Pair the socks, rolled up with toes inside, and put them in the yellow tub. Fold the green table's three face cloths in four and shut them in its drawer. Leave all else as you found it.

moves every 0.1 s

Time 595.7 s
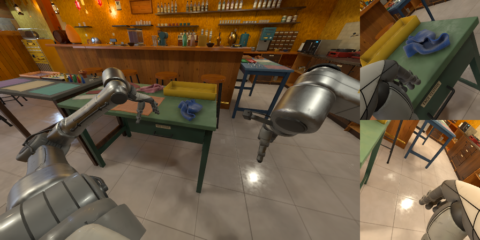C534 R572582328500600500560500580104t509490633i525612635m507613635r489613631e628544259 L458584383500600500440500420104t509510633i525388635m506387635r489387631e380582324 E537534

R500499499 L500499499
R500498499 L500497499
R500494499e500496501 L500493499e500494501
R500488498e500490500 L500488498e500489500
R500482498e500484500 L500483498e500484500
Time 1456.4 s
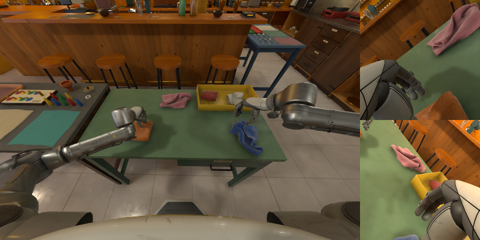C551 R577614348500600500450500586047t513519634i525582635m507583635r489583631e651547264 L441646370500599513500513401054t513486634i525416635m507416635r489415631e372604282 E500550

hold
L500496499t500501500
L500491499t500499500
L499484499
L499480499t500498500e496488506
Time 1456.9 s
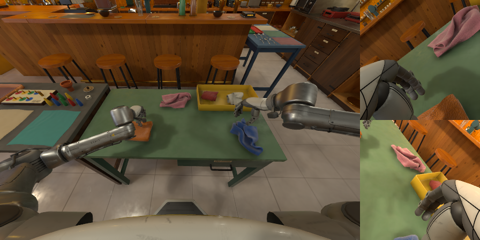C551 R577614348500600500450500586047t513519634i525582635m507583635r489583631e651547264 L441642370500599514500514401054t513486634i525416635m507416635r489415631e371602283 E500550

L502477499500502500500t500498500e495484509
L504474498499505500500t500498500e495483510
L510474496498507500500e497484512
L517474495497509500500
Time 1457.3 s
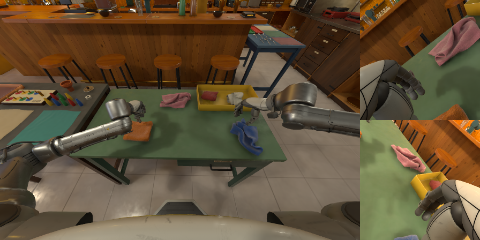C551 R577614348500600500450500586047t513519634i525582635m507583635r489583631e651547264 L443633370501599512494512401052t513484634i525416635m507415635r489415631e369596286 E500550

L522478494497510500500
L524481494497510500500t500501500i500498500m500498500r500498500
L524484494497509500500
L524486494498508500500
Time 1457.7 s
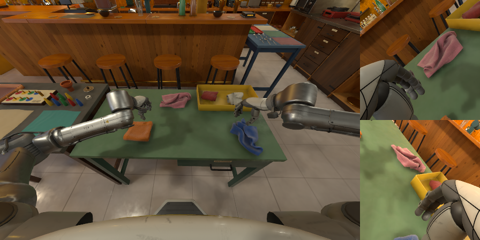C551 R577614348500600500450500586047t513519634i525582635m507583635r489583631e651547264 L453625368501600508480508402053t513484634i525414635m507414635r489414631e371591293 E500550

L524487494498508501500t500503500i500497500m500497500r500497500
L525487494498508501500t500501500i500499500m500499500r500499500
L526487495498509500500t499504500i500496500m500497500r500496500
L527489495498509500500t500501500i500499500m500499500r500499500
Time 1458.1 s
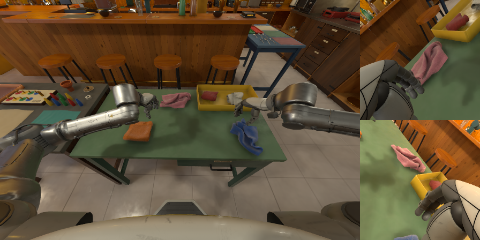C551 R577614348500600500450500586047t513519634i525582635m507583635r489583631e651547264 L463620365501600505469505405058t513486634i525412636m507412635r489411631e376589300 E500550

L529491495498509500500t499504500i500496500m500496500r500496500
L529493495497508501500t500501500i500499500m500499500r500499500
L527494495498507501500t499504500i500497500m500497500r500497500
L523496495498506500500t500501500i500499500m500499500r500499500
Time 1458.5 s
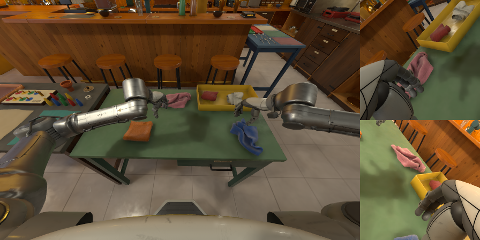C551 R577614348500600500450500586047t513519634i525582635m507583635r489583631e651547263 L475617364500600502458502409063t512489634i525409636m507409635r489409631e384588308 E500550

L518498496499505500500t500503500i500497500m500497500r500497500e510497510
L513498497499504500500
L506498498
hold
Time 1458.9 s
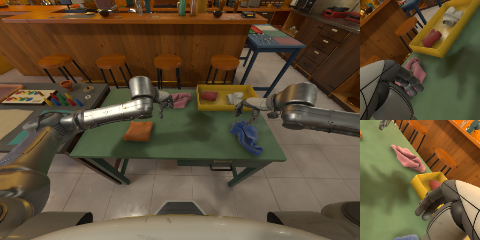C551 R577614348500600500450500586047t513519634i525582635m507583635r489583631e651547263 L481617363500600500453500412069t512491634i525406636m507407635r489406631e387587311 E500550

hold
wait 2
R503498498 L505500499501502499500
R507497497i500501500r500501500 L511500498501504499500t500499500i500501500m500501500r500501500
R511496495500499500500 L518499498501506499500t500496500i500502500
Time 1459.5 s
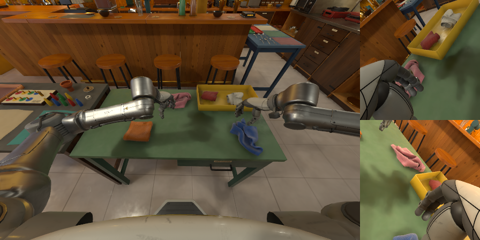C551 R579614348499600500450500586047t513519634i525582635m507583635r489583631e652546262 L484617362501600501450501413069t512492634i525406636m507407635r489406631e389588312 E500550

R514495494501498500500t500499500m500501500 L523499498502507498500t500499500i500501500
R519493494501497500500 L530500498503510497500t500498500i500501500r500502500
R521493493501497501500t500498500i500501500m500501500r500501500 L534500497503511497500t500493500i500504500m500503500r500503500
R522493493501497501500t500499500m500501500 L536500497503512497500t500499500i500502500
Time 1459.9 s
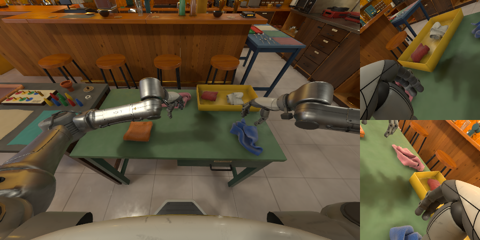C551 R586612346499600501446498584049t513518634i525583635m507584635r489584631e652538256 L496617362504600503440505420063t512488634i525409636m507408635r489408631e395590315 E500550

R522494493501497501500t500499500i500502500m500501500r500502500 L537501497503512497500t500496500i500503500r500502500
R522494492501497500500t500499500i500501500 L536501497503512497500t500501500i500501500m500502500
R521495492501498500500i500501500m500501500 L536501496503512497500t500499500r500502500
R521495492501498501500 L536501496503512496500t500498500i500501500r500502500
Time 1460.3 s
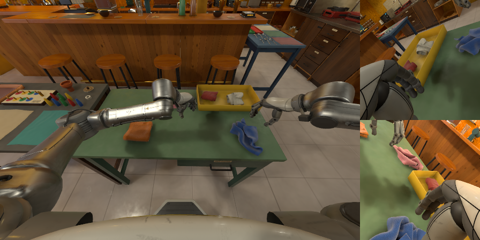C551 R595610343498600503443496582051t513517634i525585635m507585635r489586631e651529249 L511618361508599506427510432059t513486634i525411636m507411635r489410631e405591319 E500550

R521496493501497501500t500499500i500501500m500501500r500501500 L537502496503512496500t500493499i500504500m500502500r500503500
R520496493501497500500m500501500 L536502496503512496500t500499500i500502500m500502500
R519497493501497500500t500498500i500501500m500501500 L536502497503512497500t500496500i500503500m500502500r500502500
R519498493501497501500i500501500m500501500r500501500 L535501497503512496500t500502500i500501500m500502500e523497508
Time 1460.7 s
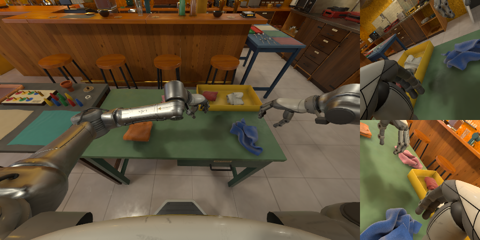C551 R604609341497600505440494580053t513516634i525586635m507586635r488586631e650523244 L527619360513599508417516447053t513482634i525414636m507413635r489413631e415592322 E500550

R519499493501497501500i500502500m500501500 L535501496502511496500t500501500r500501500
R519499493501497501500t500499500m500501500r500501500 L535502495502510495500m500502500r500501500
R519499492501497501500t500499500m500502500r500502500 L536503495501510495500t500499500i500501500r500502500
R518499493502497501500t500499500i500501500 L535503496501510495500t500497500i500502500
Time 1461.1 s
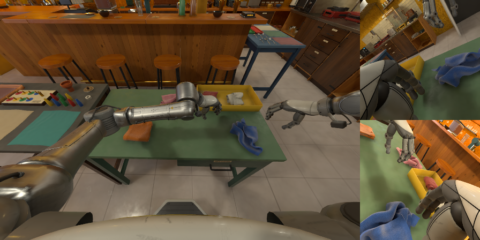C551 R612609338494600507437491577056t513515634i525587635m507587635r488588631e649519241 L543620359520598508411522461052t513483634i525415636m507415635r489414631e425592325 E500550

R518499493502497501500t500499500 L535503496502510495500t500492499i500505499m500502499
R517499493501497501500t500498500i500501500m500501500r500501500 L536504495502510495500t500499500i500501500m500501500r500501500
R517500493501497501500i500501500 L535504494501510495500i500501500m500501500r500501500
R517501493501497501500i500502500m500501500r500501500 L535504494501509495500i500499500r500501500
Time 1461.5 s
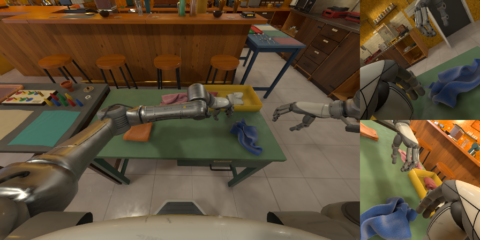C551 R620609336492599509434488574059t512513634i525588635m507589635r488589631e648517240 L558622357527596506407528474046t514480634i525417635m507416635r489416631e436592327 E500550

R517501493501497502500t500499500m500501500r500501500 L535505495502509495500t500501500i500501500m500501500r500502500
R516501494502497502500t500499500m500502500r500502500 L535506494502510496500t500497500i500501500
R515501494502497501500t500499500i500501500 L534505494501510496500t500493499i500504500m500501500
R514502494501497501500t500499500 L531503495501508496500t500500501i501500500m500499500
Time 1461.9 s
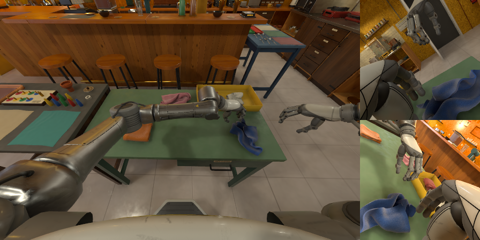C551 R626610334489599511431485571062t512512634i525590635m507590635r488591631e648517239 L573625355533594503407533488043t514478634i525419635m507417635r489418631e448589327 E500550

R511502494t500499500 L525503496501507496500t500502500i500499500m500501500
R508501496501499500500 L519503496501505497500i500499500
R505500497501499500500 L513501497501504498500
L506500498
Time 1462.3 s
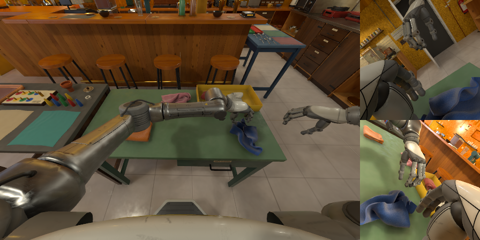C551 R630611332488599512430483569063t512511634i525590635m507591635r488591631e648518239 L582626354537593501407537496045t514480634i525419635m507418635r489418631e456587327 E500550

R500499498
R499499499
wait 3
R499499498 L499499498
R498499498
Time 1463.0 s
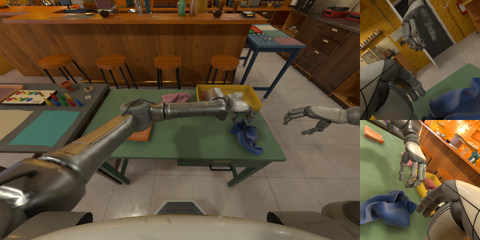C551 R631611332488599512429483569063t512511634i525590635m507591635r488591631e648518239 L583626354537593501407537497045t514480634i525419635m507418635r489418631e457586327 E500550

hold
hold
hold
R499498500499500499500 L494497498
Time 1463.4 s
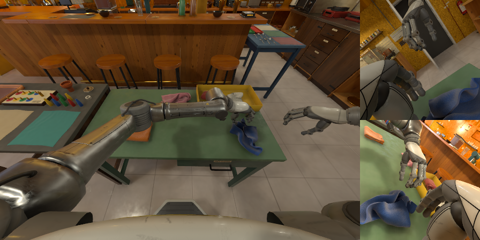C551 R631612332488599512429483569063t512511634i525590635m507591635r488591631e648518239 L583626354537593501407537497045t514480634i525419635m507418635r489418631e457587327 E500550

R498498501t500501500i500499500r500499500 L490496498500499499500t500501500i500499500
R496499503498500498500m500499500 L484495498
R495500504497501497500t500502500i500498500m500498500r500498500 L481494497500498500500m500499500r500499500
R494500506496501496500t500504500i500498500m500499500 L476492497500498500500
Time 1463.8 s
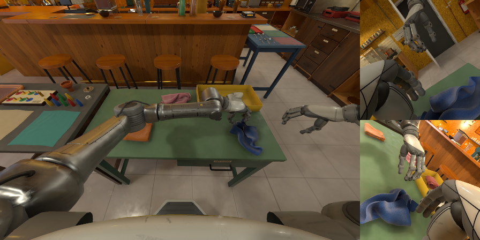C551 R630612334491599508429488570060t512513634i525589635m507589635r488590631e648518240 L577624353538593502408538495046t514480634i525418635m507418635r489417631e451588327 E500550

R493499507496501496500t500509500i500495500m500498500r500497500 L473492497500497500500t500502500i500499500m500498500r500498500
R492500508496502495500t500502500i500498500m500498500 L471492497500497500500r500499500
R490500508496502495500t500504500i500497500m500497500r500497500 L472493496500497500500i500498500r500499500
R489501508496501495500t500498500i500499500m500497500 L472493496500498500500e474500500
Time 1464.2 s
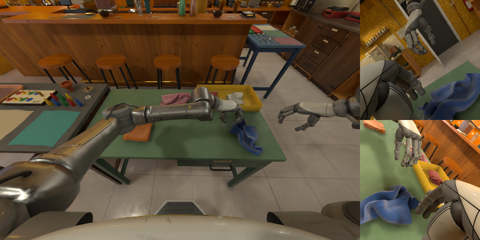C551 R627612337498600501430497572052t513518634i525585635m507587635r488587631e649521243 L565622352538592504408538491049t513482634i525417635m507416635r489416631e439591327 E500550

R489501508496501496500t500501500m500499500 L473494496500498500500t500501500i500498500m500499500r500498500
R489501509496502496500i500499500r500498500 L473495496499498500500
R487501509496502495500t500506499i500497500m500499500r500497500 L473495496499497500500t500502500m500498500
R487501510496501495500t500501500i500498500m500497500 L473496495500497500500i500499500
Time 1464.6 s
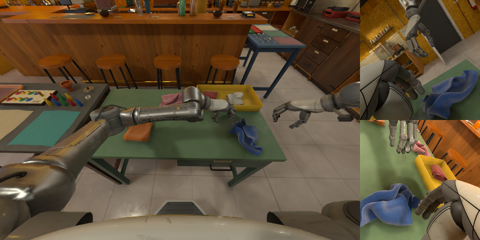C551 R623613341504600495432506573048t514520634i525583635m507586635r488584631e650525246 L554620351538592505409538487052t513483634i525415635m507415635r489414631e428592325 E500550

R486502510496501495500t500504500i500498500m500498500r500497500 L474497495500497500500t500502500i500498500r500499500
R486502510496502495500t500499500r500499500 L474498496500498500500
R485503510495502495500t500501500i500498500m500497500r500498500 L474498496500498500500t500502500m500499500r500498500
R482505511494502495500t500504500i500498500m500498500 L474499495500497501500i500499500
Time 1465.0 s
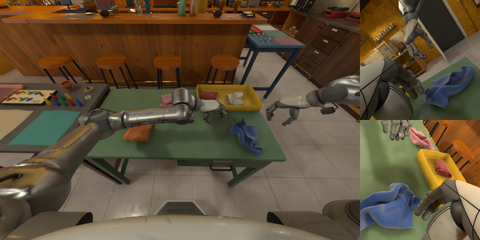C551 R617615345510599488435516574045t514521634i525581635m507582635r489582631e651531253 L544619350538592507409538484055t513485634i525413635m507414635r489413631e418594322 E500550

R478507512494503495500t500501500i500499500r500499500 L474500494500497501500i500499500m500498500r500498500
R474508514494503494500r500499500 L474500494500497500500t500501500i500498500
R472509515494503494500t500504500i500497500m500498500r500498500 L474499494t500501500
R471512516493503494500t500501500i500499500m500499500r500499500 L474499494499498500500t500502500i500498500m500498500r500498500
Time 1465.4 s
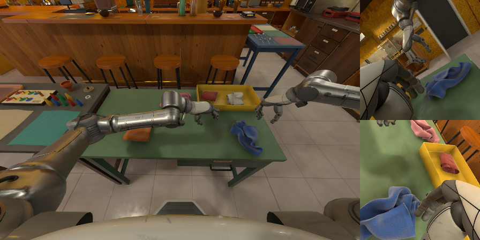C551 R608619351517596478440528575040t514524634i525579635m507581635r489580631e650540265 L533619348537592509410538480058t513486634i525412635m507412635r489411631e409596318 E500550

R472514515493503495500t500501500r500498500e489522539 L475499494499497500500
R474515513494503495500t500506499i500496500m500497500e488521536 L477500494500497500500t500502500m500498500r500498500
R476515510494503494500t500501500i500498500r500498500 L478500493500497500500i500499500
R482517507494503494500t500502500m500499500 L480499493500498500500t500502500i500498500m500498500r500498500
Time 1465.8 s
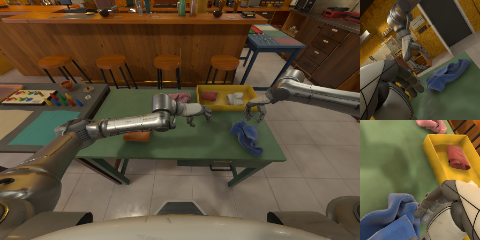C551 R598626356523591467446540574034t515527634i525577635m507578635r489578631e646549279 L524620345537592510411538476062t512488634i525410635m507410635r489409631e400598313 E500550

R487518505494502495500t500497500m500498500 L481500494500498500500m500499500r500499500
R492520502495501496500t500498500 L484499496500498500500t500502500i500498500m500498500r500498500
R496522499497501497500t500499500i500499500r500499500 L486499496500497501500r500499500
R498522497498500498500t500503500 L489499496t500502500i500498500m500498500r500498500
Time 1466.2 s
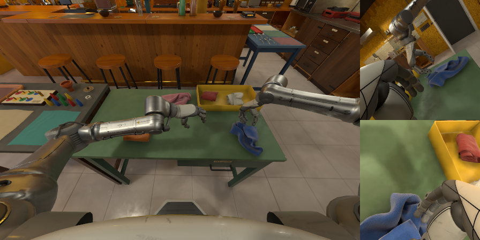C551 R596634357527588460450548572035t514525634i525577635m507577635r489577631e642556286 L518619344536593511411538473066t512490634i525408635m507408635r489408631e395599309 E500550

R499520496498500498500t500508499i500496500m500499500 L491499496500498500500i500499500r500499500
R498516496t500499500i500499500 L493500497i500499500r500498500
R499511497i500501500 L495500498t500501500i500499500r500499500
R499506498i500502500
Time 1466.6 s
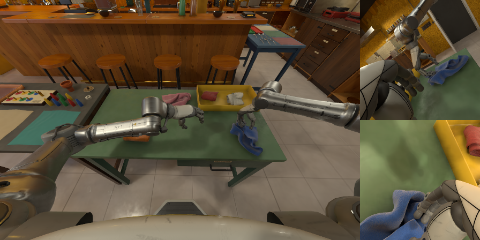C551 R596641356528587459450550571034t515526634i525576635m507576635r489577631e641560288 L516620343536593512412538472068t512491634i525407635m507407635r489406631e392599307 E500550

Rm500501500
hold
hold
R501499496498500499500t500501500i500499500m500498500r500499500
R503501494496500497500t501504500i500496500m500495500r500496500
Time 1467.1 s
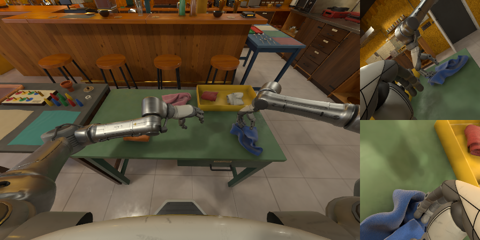C551 R596641355529586458451551571035t514525634i525576635m507576635r489577631e641560288 L516620343536593512412538472068t512492634i525407635m507407635r489406631e392599307 E500550

R503502493496500497500
R503502494497500498500t501504500i500495500m500495500r500496500
R503501494498500498500i500495500m500495500r500496500
R503501495498500498500t501504500i500495500m500495500r500496500
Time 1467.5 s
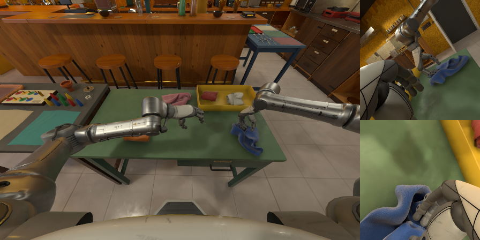C551 R598642353532583454452556568024t515530634i525570635m507569635r489571631e640560288 L516620343536593512412538472068t512492634i525407635m507407635r489406631e392599307 E500550

R502501496i500495500m500495500r500496500
R501501497499500499500t501504500i500495500m500495500r500496500
R500500498499500499500i500495500m500495500r500496500
R499500499t500503501i500496500m500497500r500496500
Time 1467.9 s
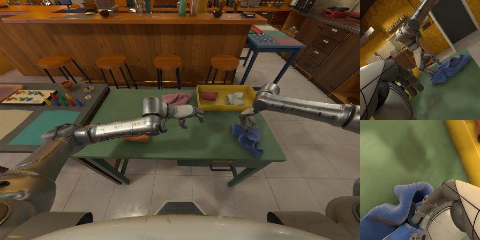C551 R598643352533582453453558567014t516534634i525564635m507563635r489566631e640561289 L516620343536593512412538472068t512492634i525407635m507407635r489406631e392599307 E500550

Rt500503501r500496500
Rt501504500
Ri500498500m500498500r500496500
Rt501508497i499494498m500496499r500494500
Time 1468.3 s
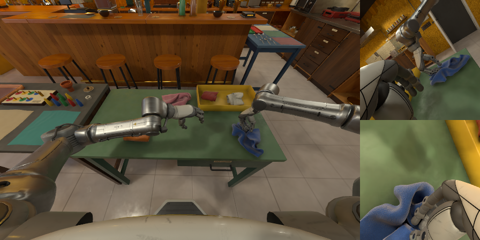C551 R598643352533582453453558567008t516538634i525562636m507561635r489562631e640561289 L516620343536593512412538472068t512492634i525407635m507407635r489406631e392599307 E500550

R499500499t501513495i499491497m500495498r500493500
Rt501515495i499491497m500495498
Rt501512496
Rt500510496
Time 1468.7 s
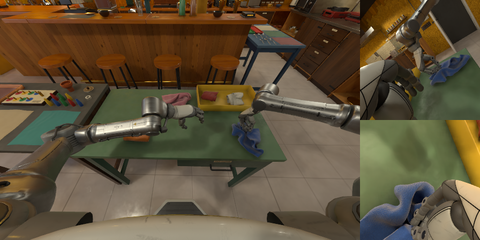C551 R598643352533582453453558567000t518545632i525558635m507556634r489555631e640561289 L516620343536593512412538472068t512492634i525407635m507407635r489406631e392599307 E500550

Rt500510497i498492497m500498500r500499500
Rt500510497
Rt500510497r500498500
Rt500510496i498490497m500497499
Rt500510496r500498500
Rt500510496
Rt500511496i498490496
Rt500511496r500499500
Rt500511496m499498500
Rt500510496
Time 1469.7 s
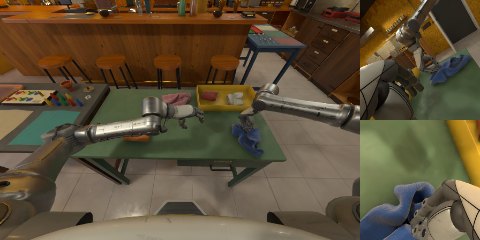C551 R598643352533582453453558567000t518547632i525558636m506553634r489551631e640561289 L516620343536593512412538472068t512492634i525407635m507407635r489406631e392599307 E500550

R499497500t500506498i499493497m500501500r500502500
R499495500t499500501i500498499m500504501r500506500
R498494501t498491502i500505500m500510501r500512501
R498495501t499494502i500502500m500506501r500507500
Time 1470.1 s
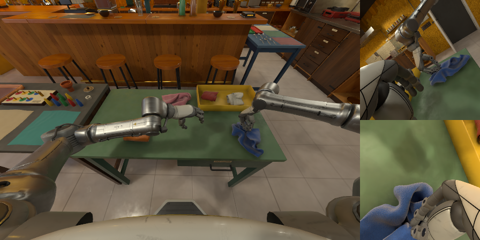C551 R598642353533582453453558567001t517542634i525560635m506560635r489560631e640561289 L516620343536593512412538472068t512492634i525407635m507407635r489406631e392599307 E500550

R497495501t499492501i500506500m500506501r500507500
R498495501t500498500i500502500m500501500r500502500
R498494501t499496500i500505500m500504500r500505500
R498494501t500499500i500501500m500501500r500501500
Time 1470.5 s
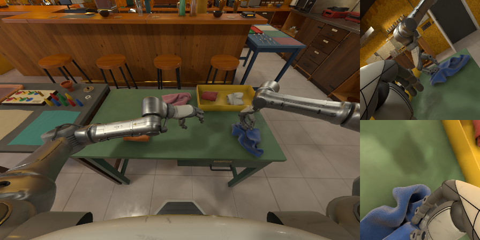C551 R598640353533582453453558567011t516537634i525564635m506564635r489565631e640560290 L516620343536593512412538472068t512492634i525407635m507407635r489406631e392599307 E500550

R497494501t499496500i500504500m500504500r500504500
R497495501t500499500i500501500m500502500r500501500
R497495502t499496500i500504500m500505500r500504500
R498496501t499493500i500506500m500507500r500507500
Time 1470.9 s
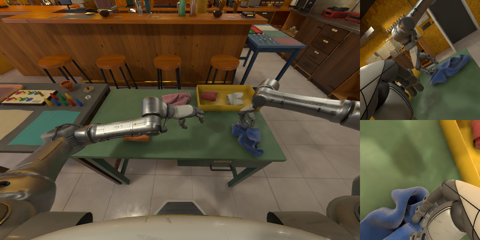C551 R597639354533582453453558567017t516534634i525567635m506568635r489568631e639560290 L516620343536593512412538472068t512492634i525407635m507407635r489406631e392599307 E500550

R498497500t499492500i500508500m500508500r500508500
Rt499494500
hold
hold
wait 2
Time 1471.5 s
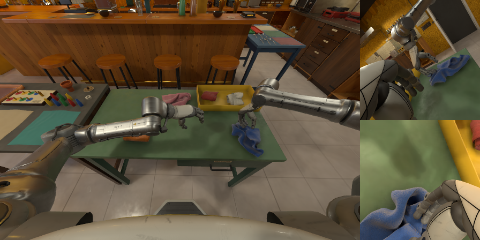C551 R597638354533582453453558567032t515527634i525574635m506575635r489575631e639559291 L516620343536593512412538472068t512492634i525407635m507407635r489406631e392599307 E500550

R500497501499501499500
R502495504498503499500
R503494506497505498500
R503494507496506497500
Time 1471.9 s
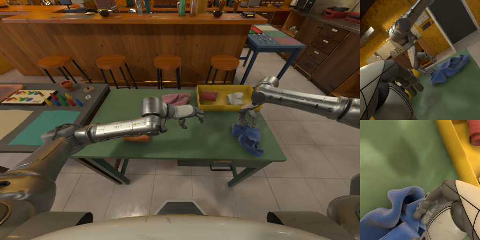C551 R598637356532579448458561567032t515527634i525574635m506575635r489575631e638559292 L516620343536593512412538472068t512492634i525407635m507407635r489406631e392599307 E500550

R504494508495507496500
R506494509494509496500
R506495509494510496500
R506496508494510495500t500501500i500499500m500499500r500499500
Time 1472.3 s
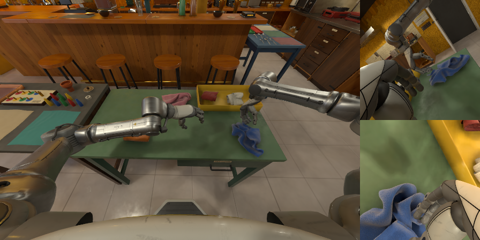C551 R600635360529573438470569566032t515527634i525574635m506575635r489575631e634560298 L516620343536593512412538472068t512492634i525407635m507407635r489406631e392599307 E500550

R504497505494509495500
R504498504494509495500e488501514
R505500502494510496500e488500515
R505500501493510496500m500499500e488502513
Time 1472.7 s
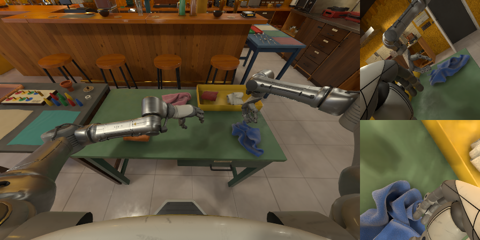C551 R603634361523565427484576563030t515528634i525574635m506574635r489574631e630559303 L516619343536593512412538472068t512492634i525407635m507407635r489406631e392599307 E500550

R504503499493510497500
R504506498493510498500t500501500i500499500r500499500
R505509497493511498500
R504511496494511498500t500501500i500499500m500499500
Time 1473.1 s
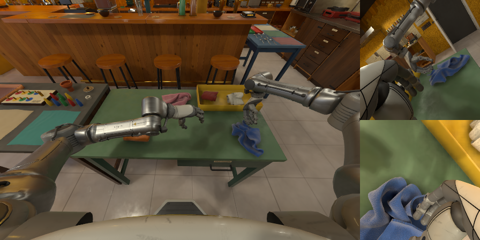C551 R604637360513556418495583556028t515528634i525573635m506573635r489573631e626562306 L516619343536593512412538472068t512492634i525407635m507407635r489406631e392599307 E500550

R503510495494511498500
R502509494494510499500
R502506492496506499500
R501505491
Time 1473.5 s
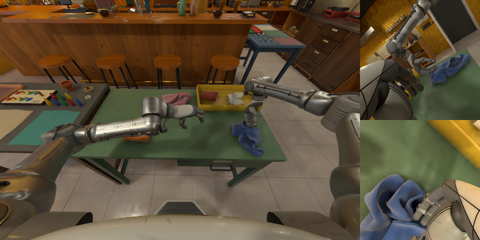C551 R605641358504550413502587550027t515529634i525572635m506572635r489573631e624565307 L516619343536593512412538472068t512492634i525407635m507407635r489406631e392599307 E500550

R500503490
R499502489
R499501489
R499502489
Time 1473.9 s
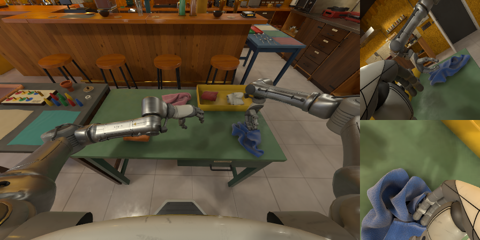C551 R605642354505550414502586550027t515529634i525572635m506572635r489573631e627565305 L516619343536593512412538472068t512492634i525407635m507407635r489406631e392599307 E500550

R500501490
R500500492
R499499494
R499499495
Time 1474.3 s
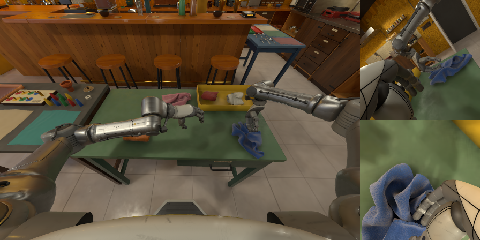C551 R605643351505550414502586550027t515529634i525572635m506572635r489573631e629565303 L516619343536593512412538472068t512492634i525407635m507407635r489406631e392599307 E500550

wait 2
R499499499
hold
Rm500501500
R499495500
R499492501501499500500t500499500i500502500m500502500r500502500
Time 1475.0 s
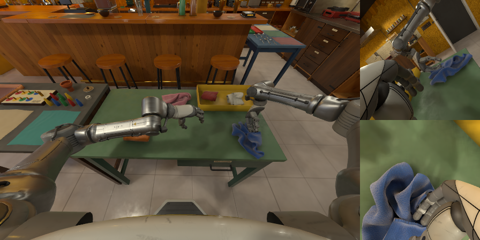C551 R605643351505550413502587550028t515529634i525572635m506573635r489573631e629565302 L516619343536593512412538472068t512492634i525407635m507407635r489406631e392599307 E500550

R499487503502499500500
R499484504503498500500t500499500
R499482505504497501500t500498500i500502500m500502500r500502500
R499483505505495502500i500501500m500501500r500501500
